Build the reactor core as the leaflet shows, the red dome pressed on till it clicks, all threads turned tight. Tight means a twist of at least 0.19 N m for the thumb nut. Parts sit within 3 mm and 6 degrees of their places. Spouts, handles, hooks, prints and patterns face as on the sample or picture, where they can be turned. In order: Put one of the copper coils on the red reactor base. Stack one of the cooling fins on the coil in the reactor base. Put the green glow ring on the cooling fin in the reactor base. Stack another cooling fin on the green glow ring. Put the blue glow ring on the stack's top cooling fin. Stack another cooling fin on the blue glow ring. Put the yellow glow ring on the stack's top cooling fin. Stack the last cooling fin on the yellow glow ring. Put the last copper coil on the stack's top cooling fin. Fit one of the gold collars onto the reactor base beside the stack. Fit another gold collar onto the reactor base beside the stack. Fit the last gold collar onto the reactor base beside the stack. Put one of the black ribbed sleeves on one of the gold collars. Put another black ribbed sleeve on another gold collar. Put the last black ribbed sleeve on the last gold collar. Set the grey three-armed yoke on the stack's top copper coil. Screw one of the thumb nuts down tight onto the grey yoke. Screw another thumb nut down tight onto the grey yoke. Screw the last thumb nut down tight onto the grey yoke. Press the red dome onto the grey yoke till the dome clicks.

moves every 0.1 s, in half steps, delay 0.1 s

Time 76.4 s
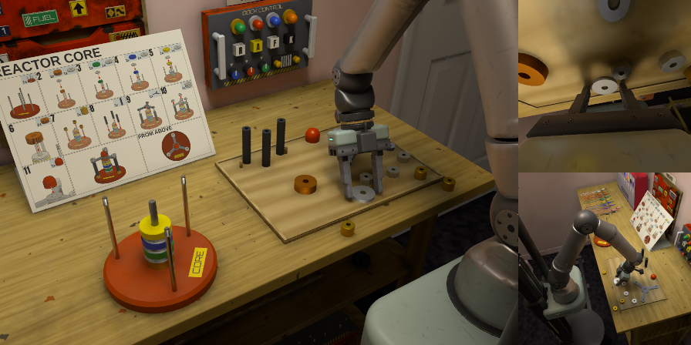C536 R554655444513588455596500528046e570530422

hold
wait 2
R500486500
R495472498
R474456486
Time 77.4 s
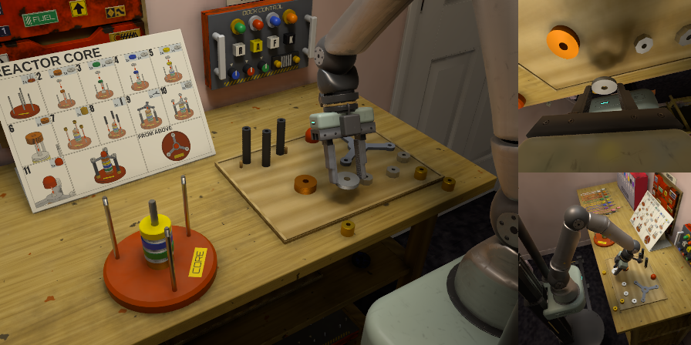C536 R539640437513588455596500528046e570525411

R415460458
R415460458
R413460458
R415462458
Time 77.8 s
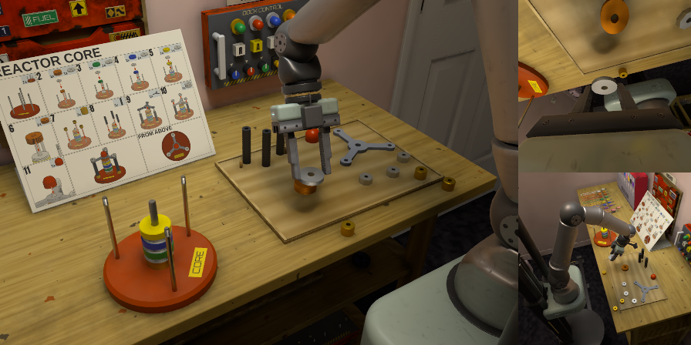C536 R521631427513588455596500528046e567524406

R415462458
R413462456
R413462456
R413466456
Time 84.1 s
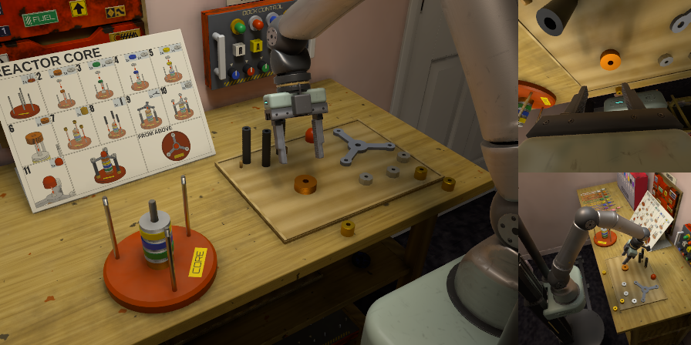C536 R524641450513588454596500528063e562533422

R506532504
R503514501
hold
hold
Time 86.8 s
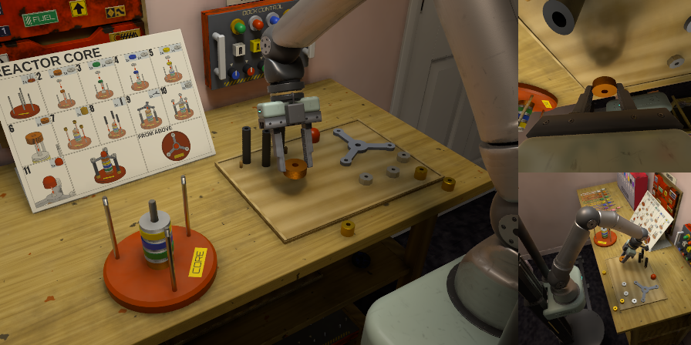C536 R516637443513588455596500528044e560531416

R430436444
R426442441
R426448439
R423456436
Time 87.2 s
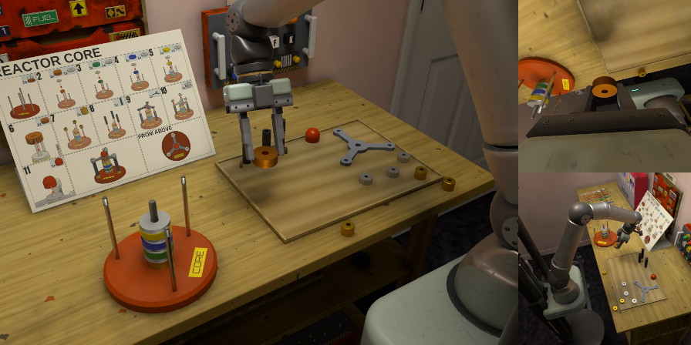C536 R501623430513588455596500528044e558529409

R420464435
R419472433
R417480434
R417488432
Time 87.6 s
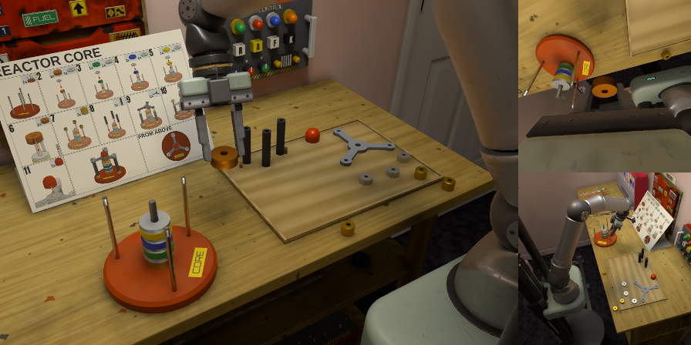C536 R483615415513588455596500528044e550531406

R417496432
R423504438
R433510447
R456516465
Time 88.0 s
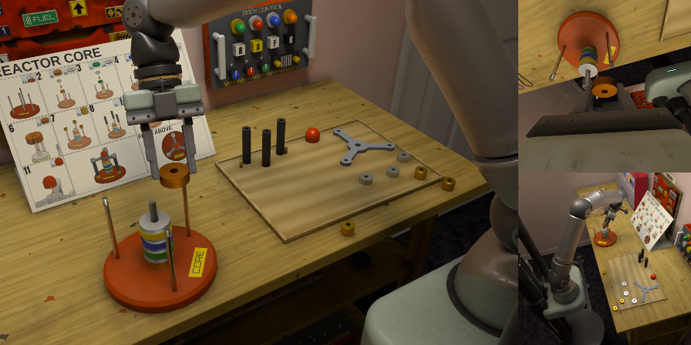C536 R466615400514588455596500528044e540537403

R479518482
R494512494
R497504499
hold
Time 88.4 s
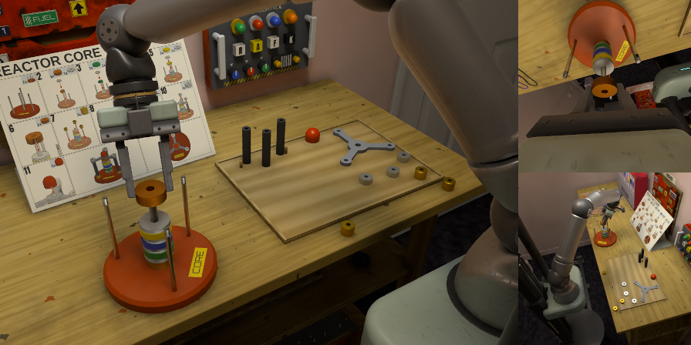C536 R461618396513588455596500528044e537538403

hold
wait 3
R500502500
R500504500
R500508500
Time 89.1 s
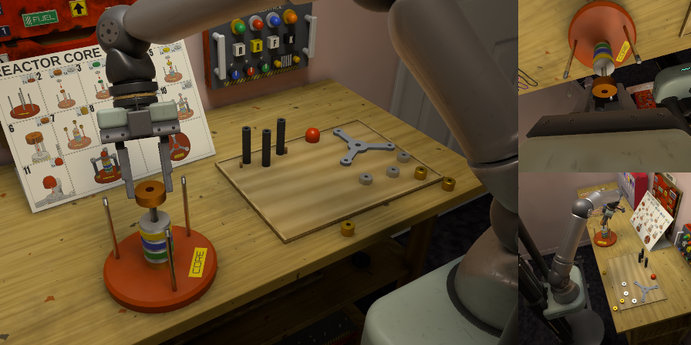C536 R461618397513588455596500528044e537539403

R503510501
R503510501
R500508500
hold
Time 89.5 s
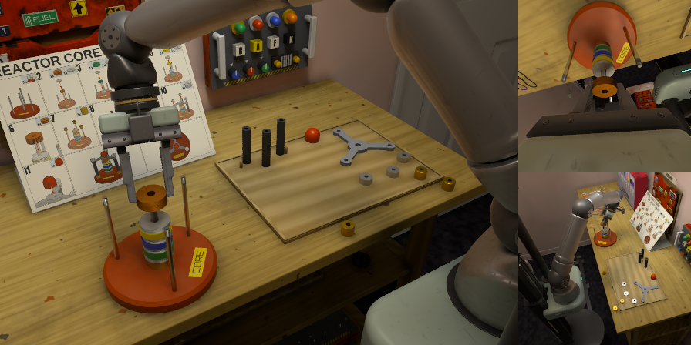C536 R461620397513588455596500528044e537539403

hold
hold
R500508500
R500518500
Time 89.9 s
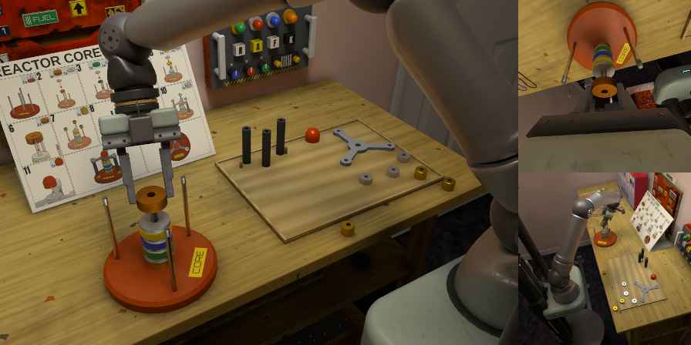C536 R461621397513588455596500528044e537539403

R500528500
R500534500
R500530500
R500518500
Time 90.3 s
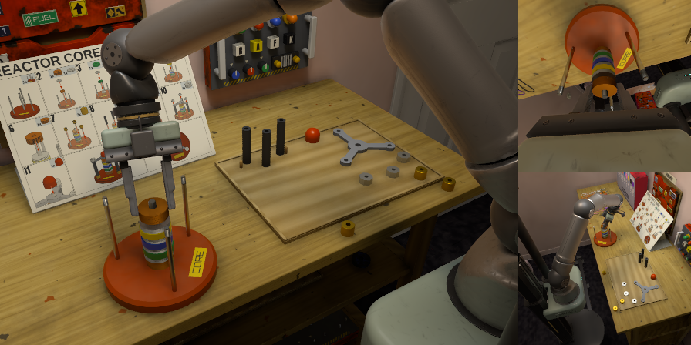C536 R461628397513588455596500528044e535541404

R500508500
R500502500500500500514
hold
hold
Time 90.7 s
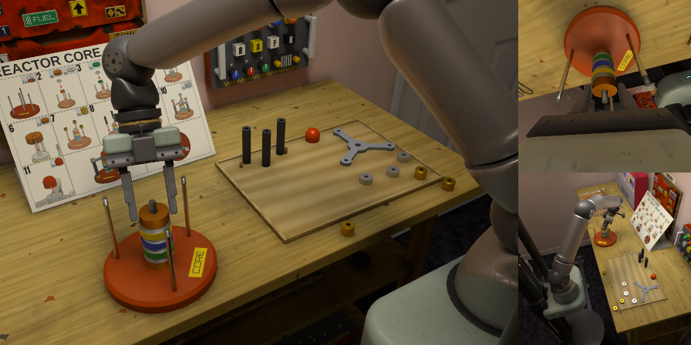C536 R461629397513588455596500528058e535541404

hold
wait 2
R501486502
R505468502
R522446509
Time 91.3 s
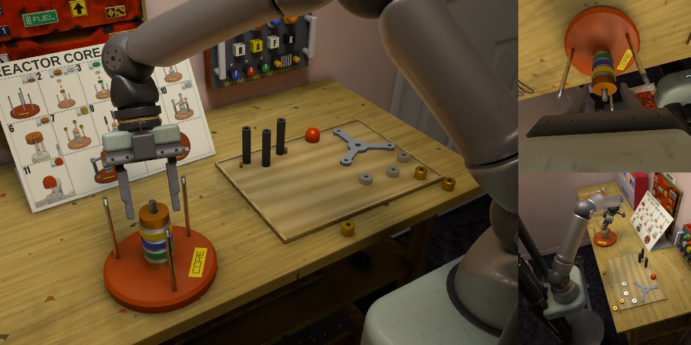C536 R462625397513588455596500528058e536540404

R543434519500500500485
R566444532
R584462541
R592482544
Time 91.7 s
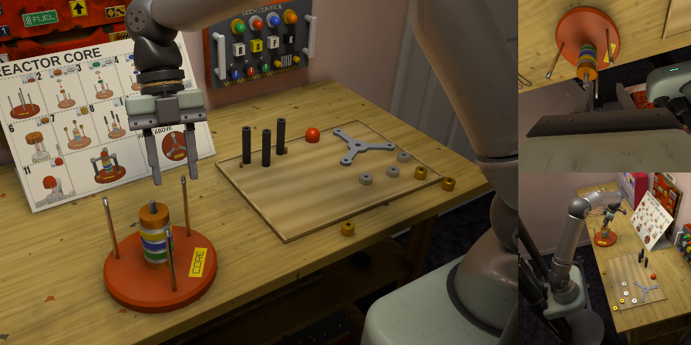C536 R475614404513588455596500528043e548531403

R594496545
R595506547
R595512547
R592516544
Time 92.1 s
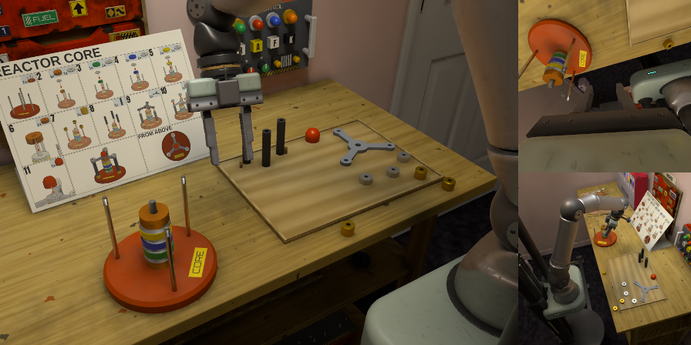C536 R496614414513588455596501528043e561525402

R592520544
R594524545
R592526546
R592526546
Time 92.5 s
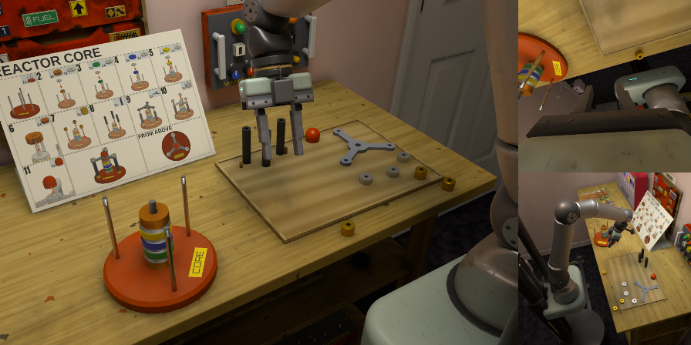C536 R517619425513588454596501528043e569522402

R592524546
R592524544
R592526544
R592526544
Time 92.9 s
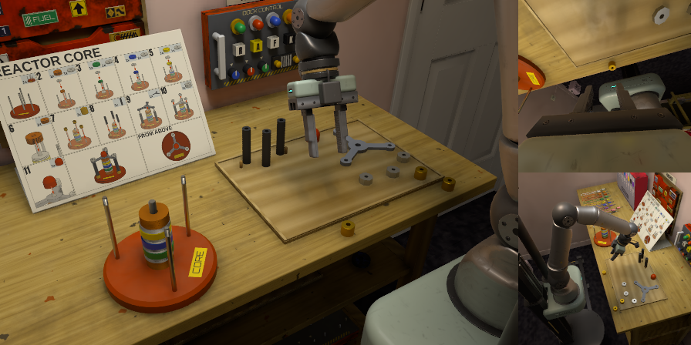C536 R537625435513588454596501528043e575521403

R592526546
R592526544
R592526544
R592526544
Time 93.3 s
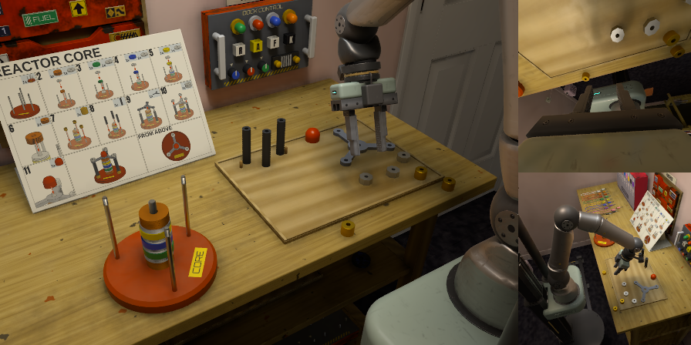C536 R558631445513588454596501528043e579522408

R592526546
R592528544
R587534542
R575542537
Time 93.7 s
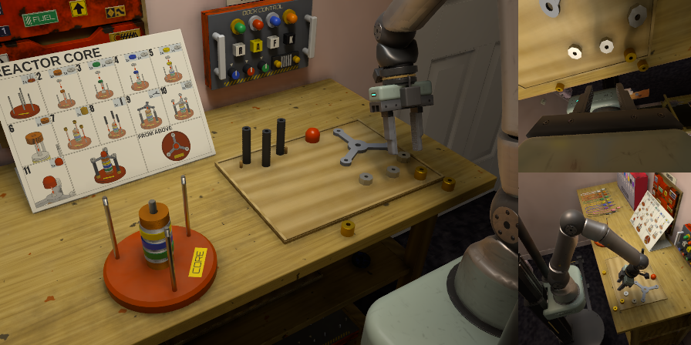C536 R578637455513588454596501528043e582525416

R561544529
R536538517
R515528507
R503514501
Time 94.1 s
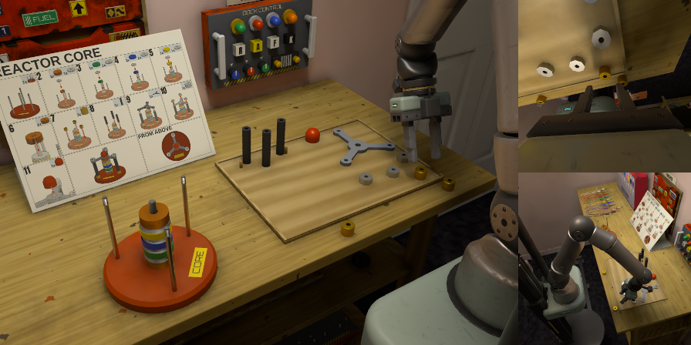C536 R587646460513588454596500528043e582529424

R500504500
hold
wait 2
R500508500
R500518500
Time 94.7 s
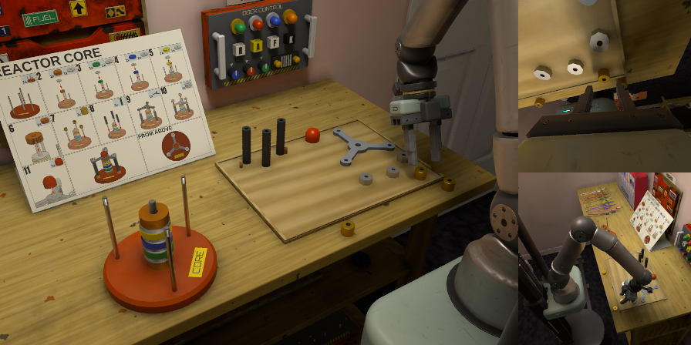C536 R587646460513588455596500528043e582529425

R500526500
R500530500e487514517
R500526500
R498516501
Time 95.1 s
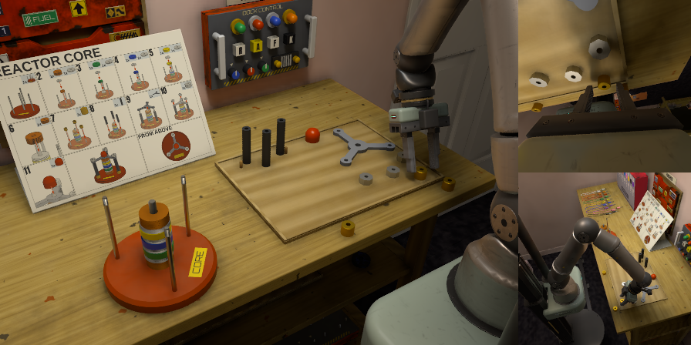C536 R587652460513588454596500528043e580532428

R501506502
hold
hold
R500500500500500500470
hold
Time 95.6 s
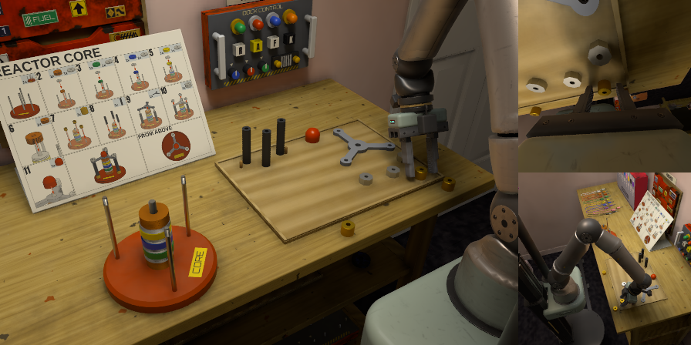C536 R587654460513588455596500528043e580532429

hold
hold
hold
hold
R497486499
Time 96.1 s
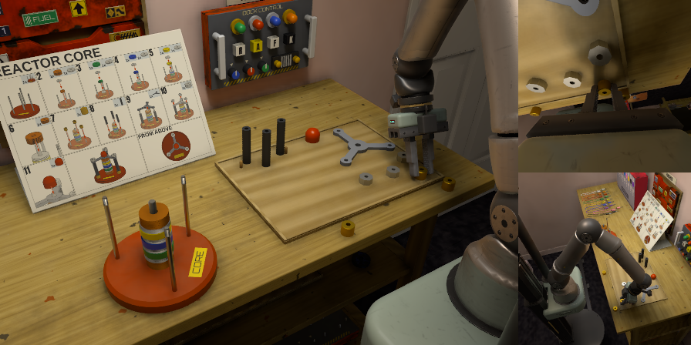C536 R587654460513588455596500528024e580532429

R492468496
R466456487
R438452473
R418456465
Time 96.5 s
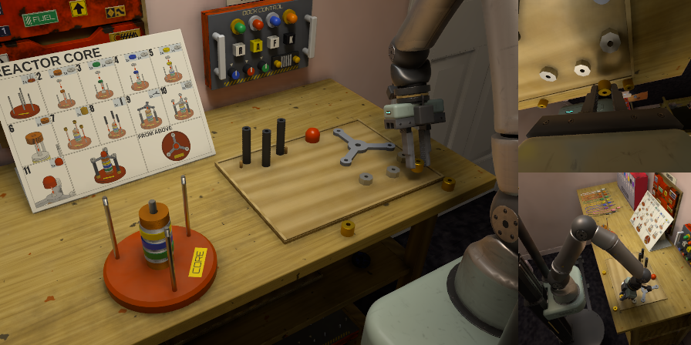C536 R579645457513588455596500528024e579528421

R409462464
R404468462
R404472462
R404474462
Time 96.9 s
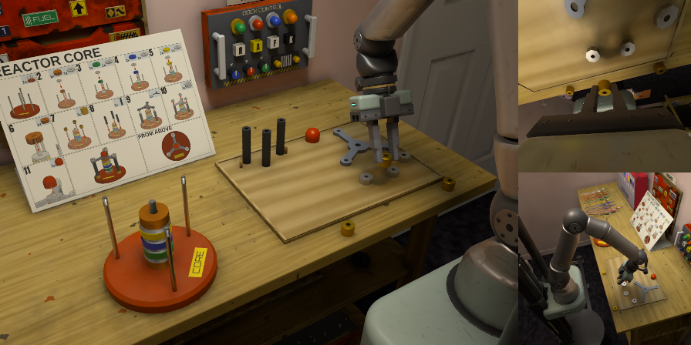C536 R559637448514588455596500528024e575524413

R404474462
R403474460
R402474462
R404474462
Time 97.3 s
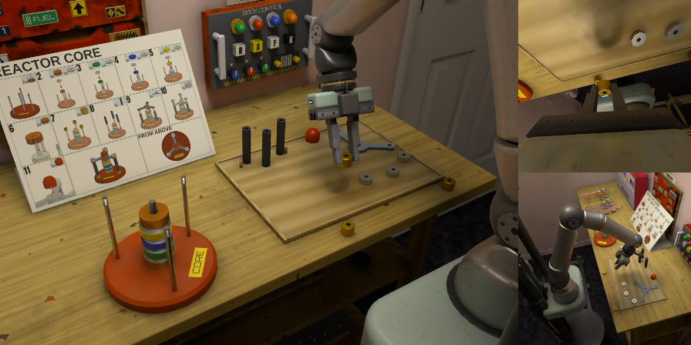C536 R537632439514588455596500528024e571524408

R404474462
R404474462
R404474462
R404472462
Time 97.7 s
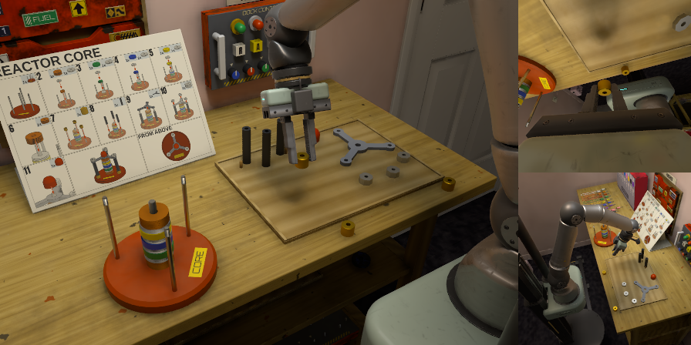C536 R516626430514588455596500528024e565525406

R404472462
R404474462
R402474462
R404474462
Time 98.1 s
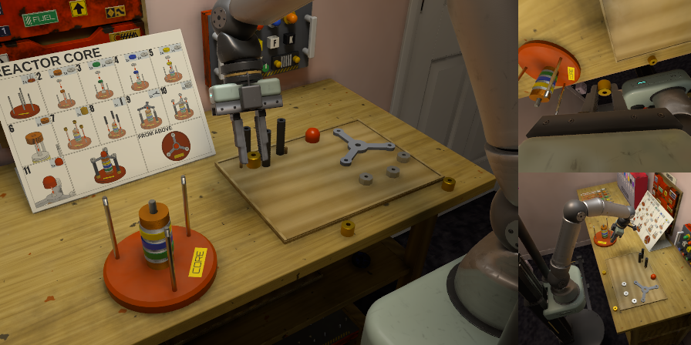C536 R494619421514588455596500528024e556528406

R406476461
R411482463
R424490469
R448502480
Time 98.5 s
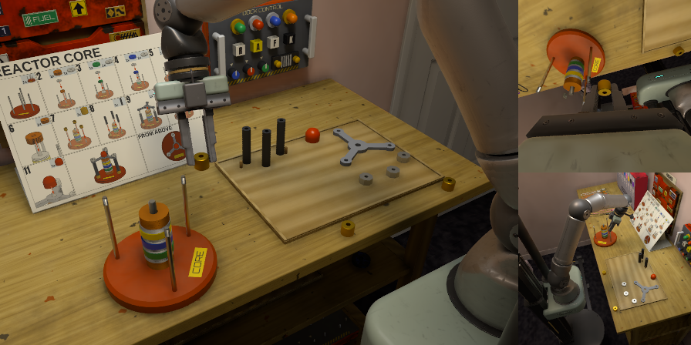C536 R475615413514588455596500528024e546534406

R473510488
R490510497
R497504499
hold
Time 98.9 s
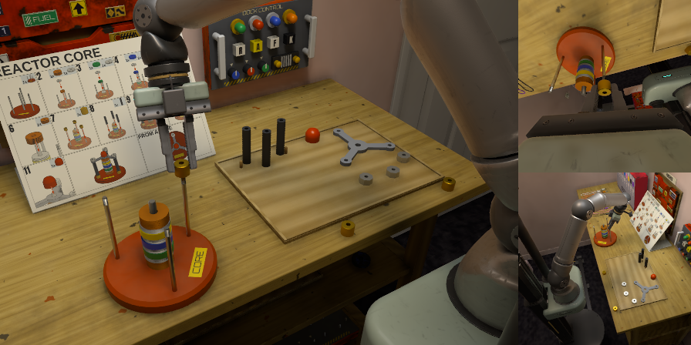C536 R471617411513588455596500528024e543536406

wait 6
R502504499
R502510499
R500512500
R500510500
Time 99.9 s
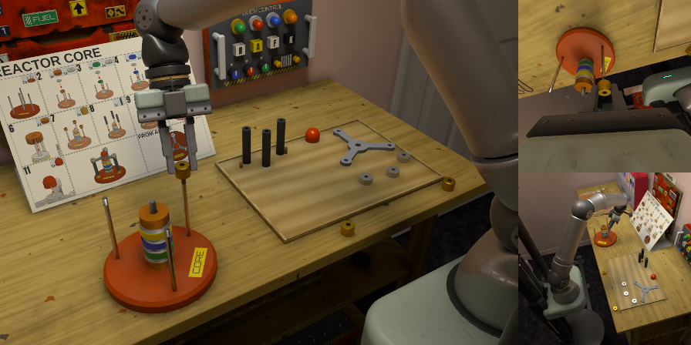C536 R472618411513588455596500528024e543536406

R500510500
R500512500
R500512500
R500510500
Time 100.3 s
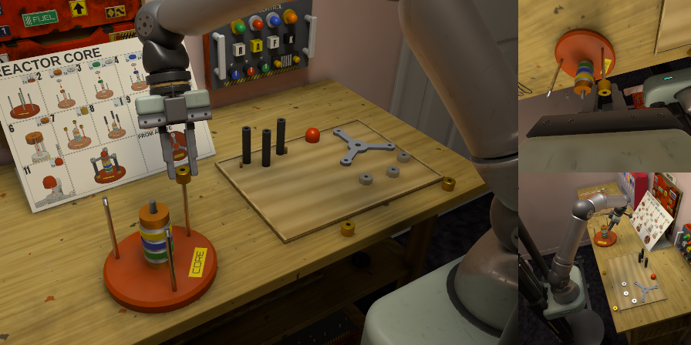C536 R472621411513588455596500528024e542536407

R500508500
hold
R500502500
hold
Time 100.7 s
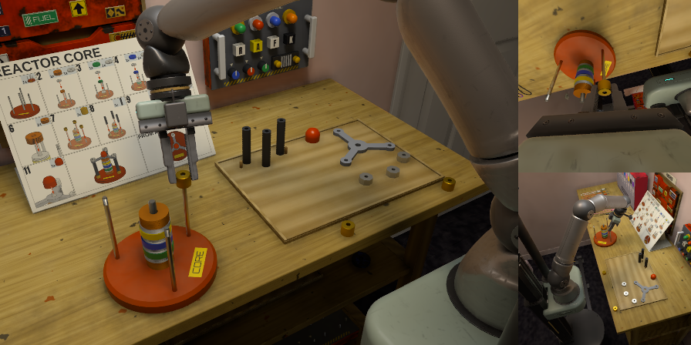C536 R472622411513588455596500528024e542537407

hold
R500510500
R500524500
R500544500
R500562500
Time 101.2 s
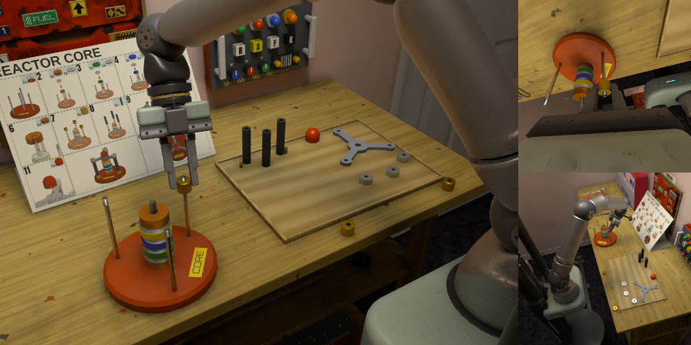C536 R472628411513588455596500528024e540538408

R500576500
R500582500
R500570500
R500554500
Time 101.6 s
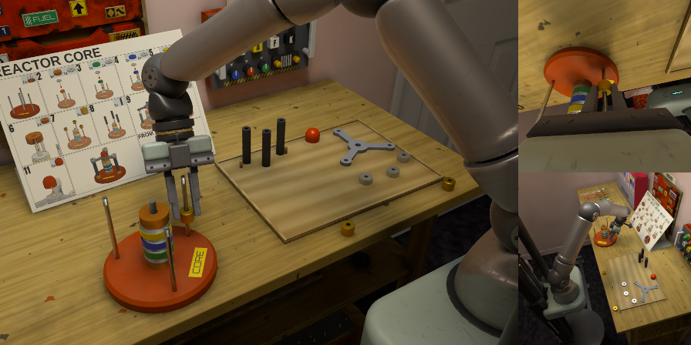C536 R472644411514588454596500528024e535544411

R500536500
R500522500
hold
R500502500500500500513
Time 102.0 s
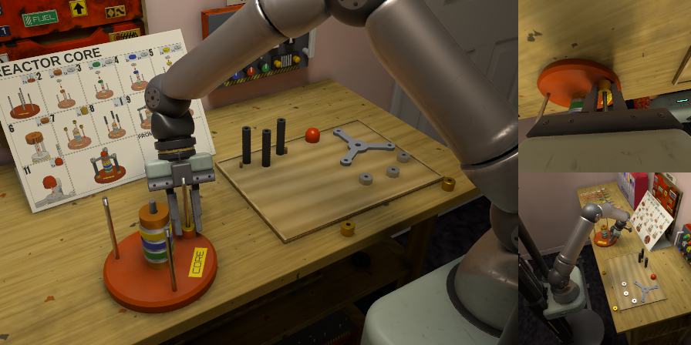C536 R472650411513588455596500528024e533546412

hold
hold
hold
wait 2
R497494516
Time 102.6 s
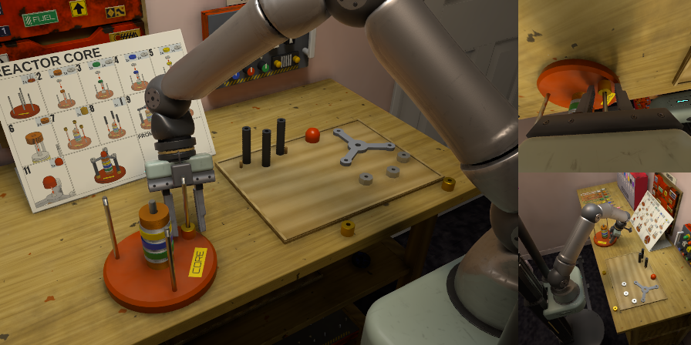C536 R472650411513588455596500528037e533546412

R497488533500500500506
R508480559
R525474578
R551474580
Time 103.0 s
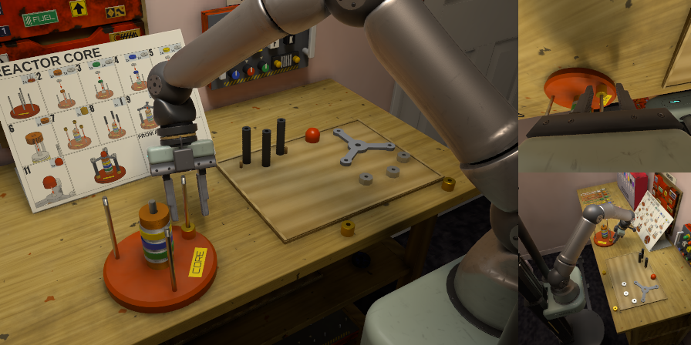C536 R473646423513588455596500528043e535547416

R573478570
R591482555
R598488544
R603490534
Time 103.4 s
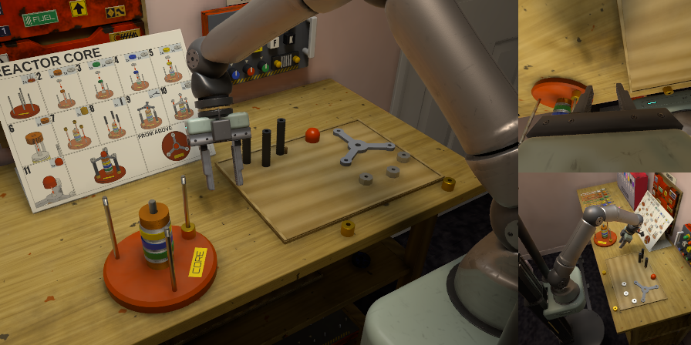C536 R492642436513588455596500528043e546540419

R605492529
R605496522
R607498520
R607498516
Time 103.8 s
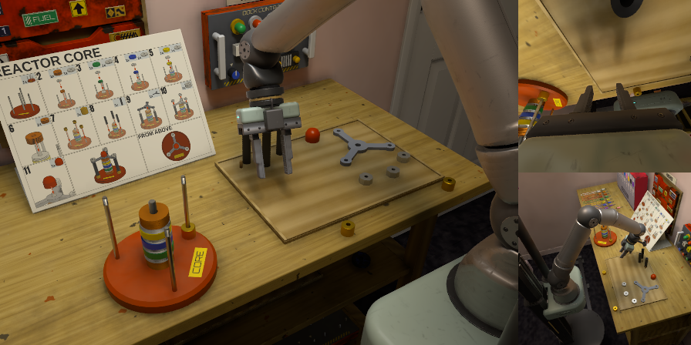C536 R516641442513588455596500528043e558533419

R606498514
R608500513
R610500512
R608500511
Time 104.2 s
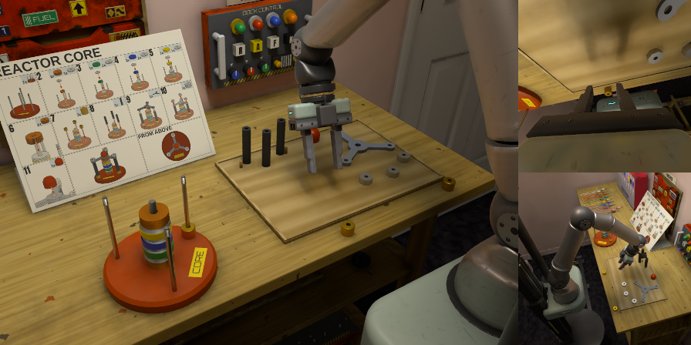C536 R540641445513588455596501528043e569528416

R606500512
R608500511
R610500510
R608498513
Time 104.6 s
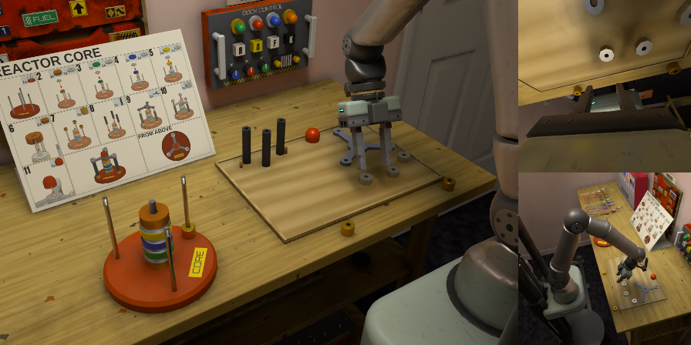C536 R564641448513588455596501528043e578525415

R608500513
R608504511
R606508512
R595518511
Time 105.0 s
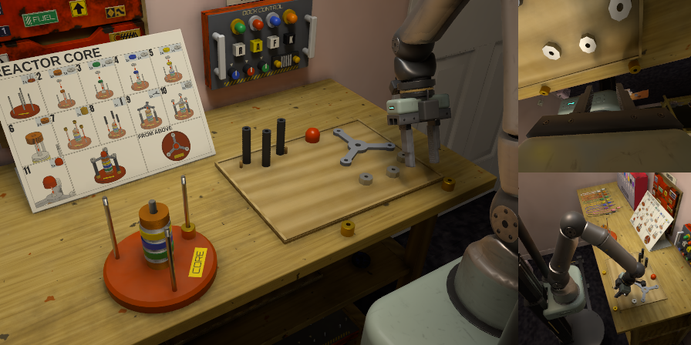C536 R588641451513588454596501528043e585524416

R577528509
R546530505
R520526503
R504514501
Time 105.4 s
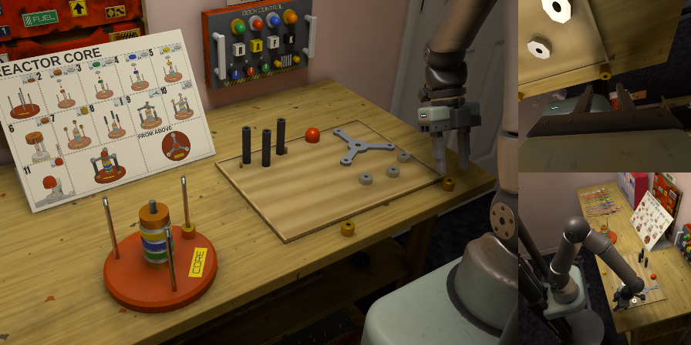C536 R599648453513588454596500528043e587527421

R500504500
R500500500
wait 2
R500508500
R500518500
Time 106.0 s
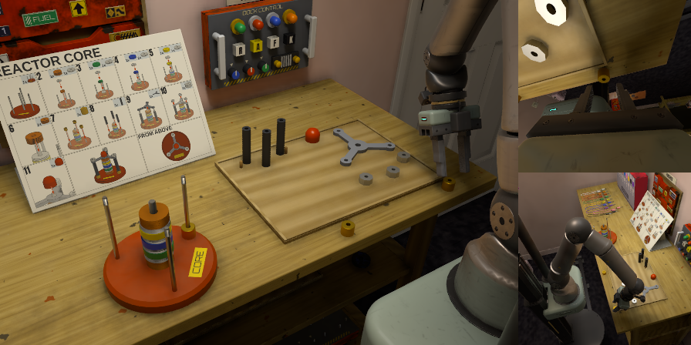C536 R600648453513588455596500528043e587527422

R500528500
R500530500
R500524500
R500516500
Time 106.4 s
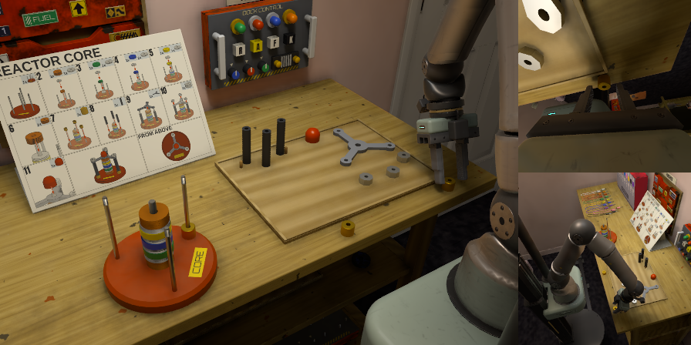C536 R600654453513588455596500528043e586530427

R500508500
hold
hold
R500500500502500499470
